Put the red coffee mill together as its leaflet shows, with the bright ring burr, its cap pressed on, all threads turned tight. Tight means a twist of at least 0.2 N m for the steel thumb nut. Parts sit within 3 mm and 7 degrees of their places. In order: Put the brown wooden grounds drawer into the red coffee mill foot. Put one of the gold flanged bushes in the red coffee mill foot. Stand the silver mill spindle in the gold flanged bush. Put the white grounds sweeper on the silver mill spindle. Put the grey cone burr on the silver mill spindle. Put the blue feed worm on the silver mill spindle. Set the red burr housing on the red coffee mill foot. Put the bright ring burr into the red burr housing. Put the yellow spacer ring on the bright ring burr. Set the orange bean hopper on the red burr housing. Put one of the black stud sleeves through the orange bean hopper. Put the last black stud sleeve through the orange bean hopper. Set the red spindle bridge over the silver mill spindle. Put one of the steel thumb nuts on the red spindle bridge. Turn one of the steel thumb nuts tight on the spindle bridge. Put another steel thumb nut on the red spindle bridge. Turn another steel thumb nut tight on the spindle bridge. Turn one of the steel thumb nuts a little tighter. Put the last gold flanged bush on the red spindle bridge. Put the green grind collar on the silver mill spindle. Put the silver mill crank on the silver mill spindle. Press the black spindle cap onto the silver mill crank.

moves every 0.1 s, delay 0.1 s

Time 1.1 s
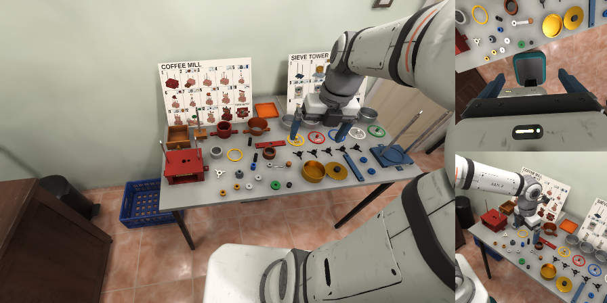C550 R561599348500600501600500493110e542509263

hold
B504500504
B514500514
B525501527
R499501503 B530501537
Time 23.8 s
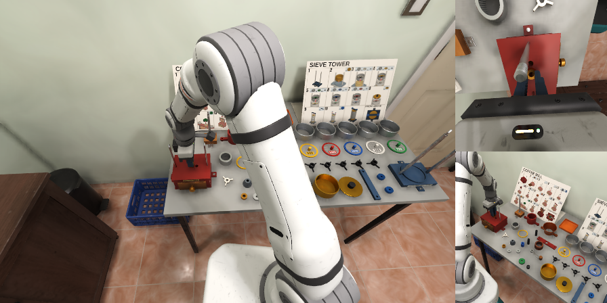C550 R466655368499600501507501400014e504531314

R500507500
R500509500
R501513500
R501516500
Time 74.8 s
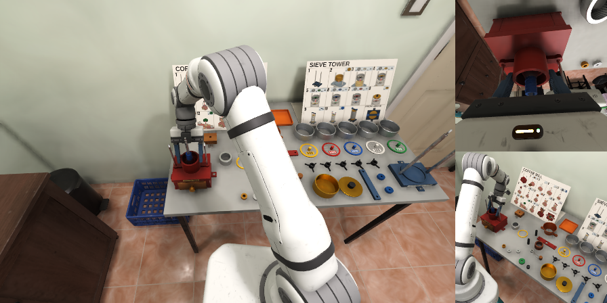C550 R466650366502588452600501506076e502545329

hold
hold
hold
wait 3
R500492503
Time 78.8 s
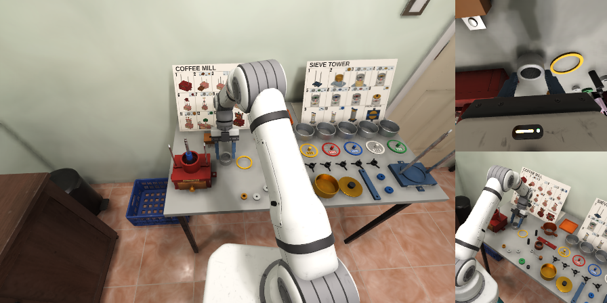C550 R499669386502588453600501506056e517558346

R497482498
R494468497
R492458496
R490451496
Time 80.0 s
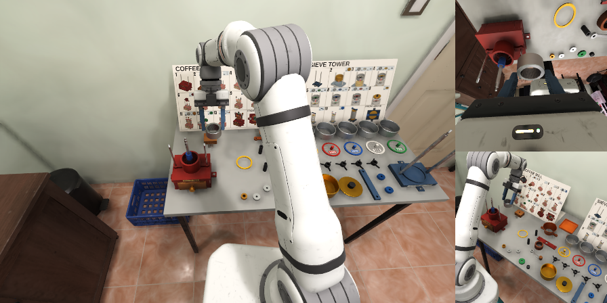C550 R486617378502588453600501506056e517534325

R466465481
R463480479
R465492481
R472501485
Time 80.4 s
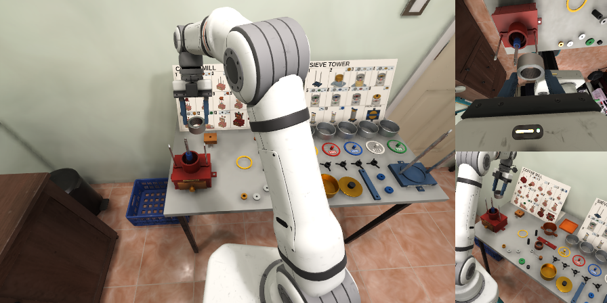C550 R472608370503588453600501506056e512531320

R481503490
R490503494
hold
R499499499
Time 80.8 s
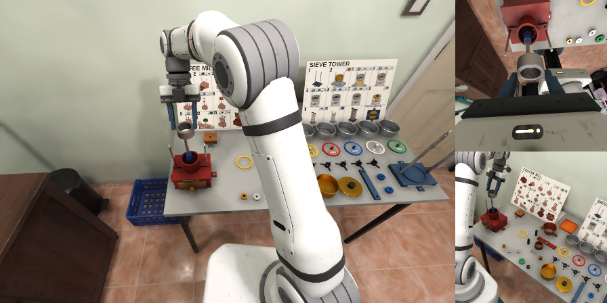C550 R467609367502588453600501506056e510532318

R500499500
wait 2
R500502498
R499506496
R498509495
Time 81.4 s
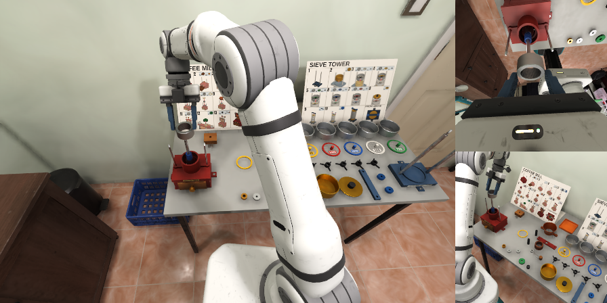C550 R467610367502588452600501506056e509532318

R498512495
R499517496
R500524498
R500533500
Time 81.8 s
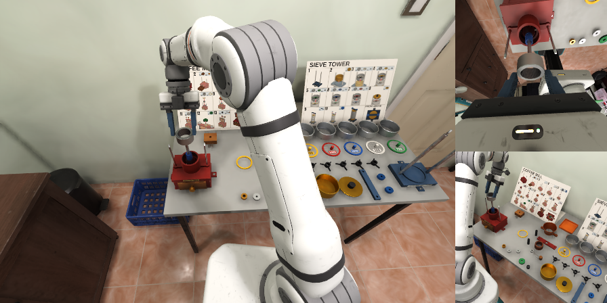C550 R466616365502588452600501506056e508533319

R500540501
R500541500
R500537500
R500527500
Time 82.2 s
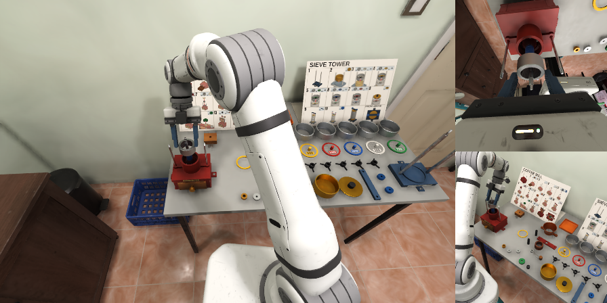C550 R466632366502588452600501506056e506538324

R500518500
R501511500
R501509499
R500510500
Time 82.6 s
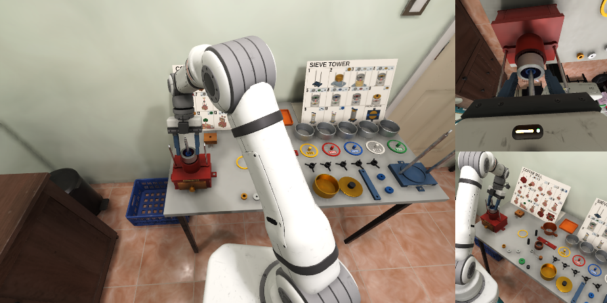C550 R466640366502588452600501506056e505540326

R500511500
R500511500
R500509500
hold
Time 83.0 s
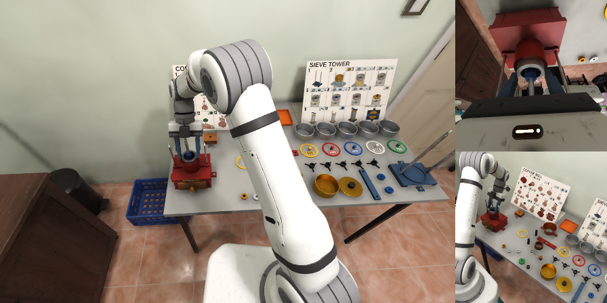C550 R466644366502588452600501506056e504542327

R500501500
hold
hold
R500501500500500500510
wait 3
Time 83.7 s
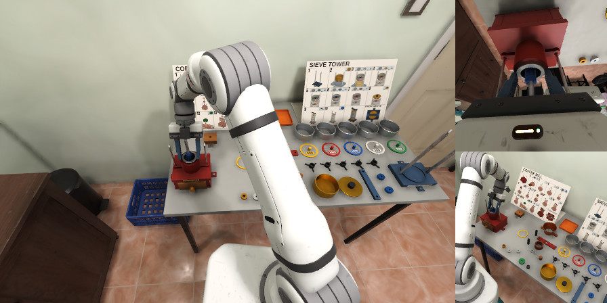C550 R466645366502588452600501506062e503542328

hold
hold
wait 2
R500492504
R500484510
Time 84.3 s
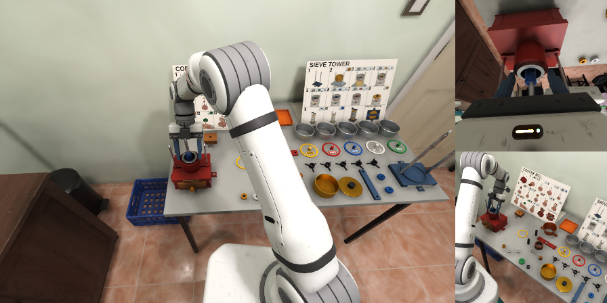C550 R466644366502588452600501506066e504542328

R503474517
R507470522
R515474524
R524486522500500500514
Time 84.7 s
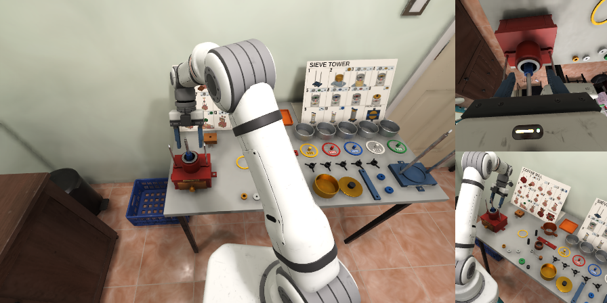C550 R469633374502588453600501506066e506542329

R534504517
R541519512
R544530508
R545534506
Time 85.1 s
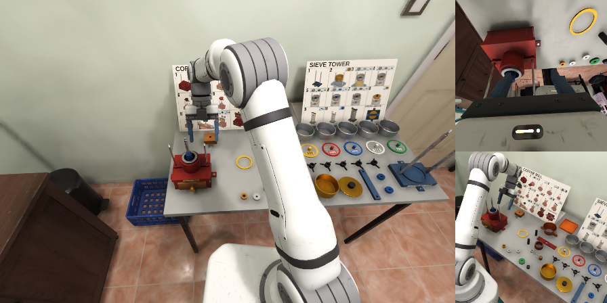C550 R486641380502588452600501506080e513543333

R544535504
R544535503
R544536503
R544535504
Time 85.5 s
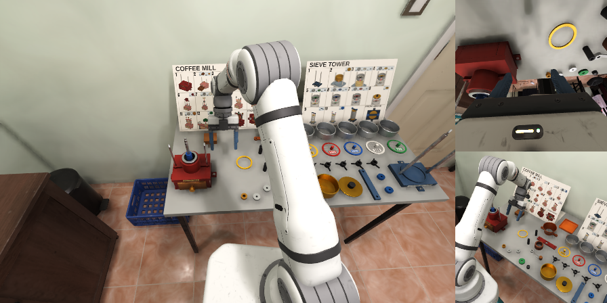C550 R504655382502588452600501506080e520547339

R541532503
R536528503
R526522502
R518515502
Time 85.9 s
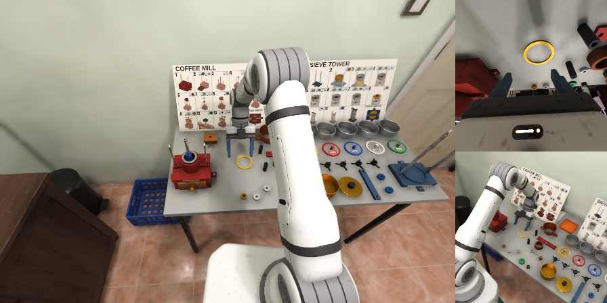C550 R517666383502588452600501506080e527552344

R510508501
hold
hold
hold
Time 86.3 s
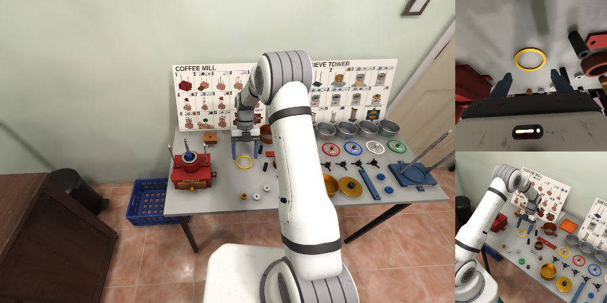C550 R519667384502588453600501506080e528553345

hold
R500508500
R500516500
R500520500
R500517500
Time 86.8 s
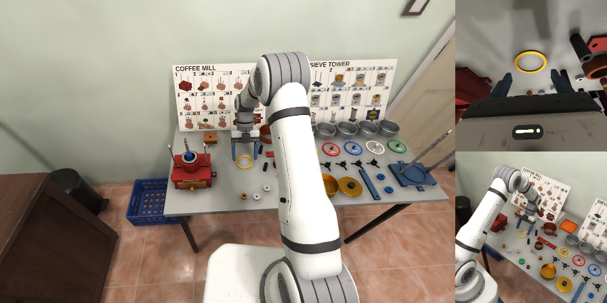C550 R519671384502588453600501506080e528556347

R500511500
hold
hold
R500499499500500500479
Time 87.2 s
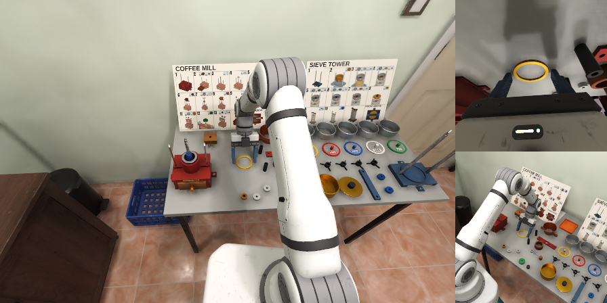C550 R519675384502588453600501506080e527558348

hold
R500500500
hold
hold
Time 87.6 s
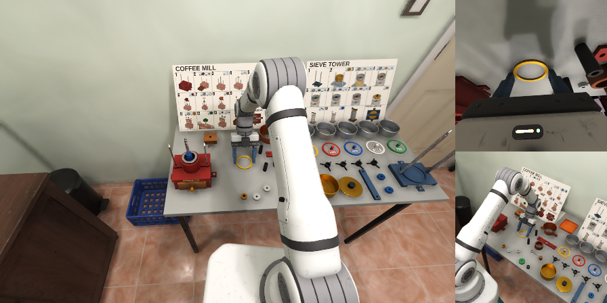C550 R519675384502588452600501506069e527558348

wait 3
R498492499
R495483498
R491470497
R488461497
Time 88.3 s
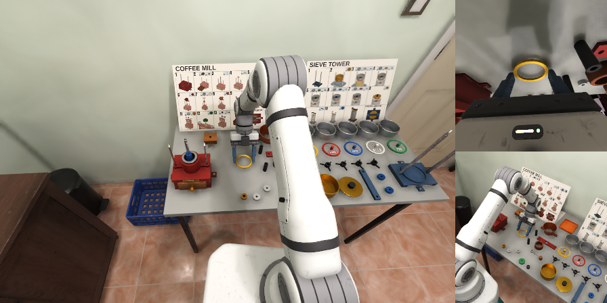C550 R517669383502588453600501506069e527554346

R485452496
R484449495
R484447495
R484447496
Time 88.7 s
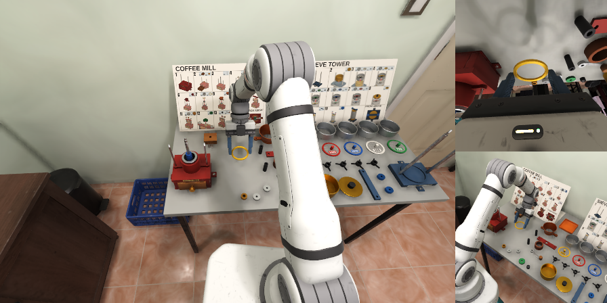C550 R511649381502588453600501506069e525543337

R483447496
R481449495
R477451493
R472454492
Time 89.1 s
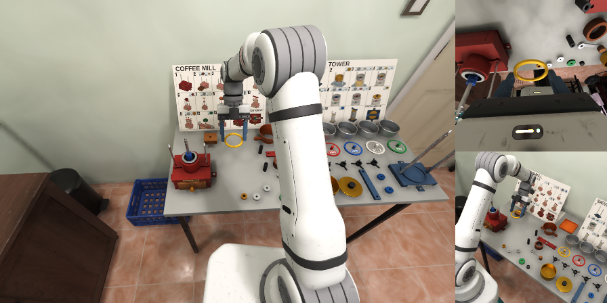C550 R503629379502588453600501506069e523534328

R465459491
R459466489
R453477487
R451486486
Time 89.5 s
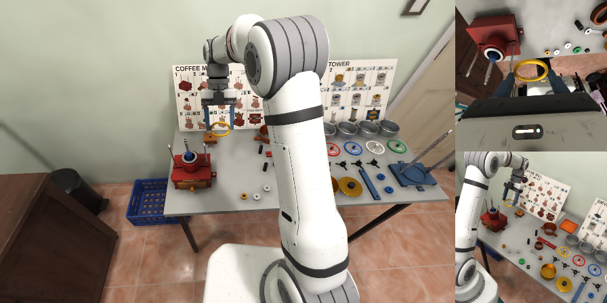C550 R490615375503588453600500506069e518531322

R453495487
R458501489
R468504492
R478504494
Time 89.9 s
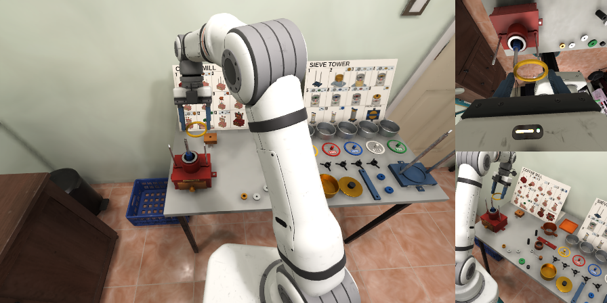C550 R472614370503588452600500506069e510533321

R489503497
R495501499
hold
hold
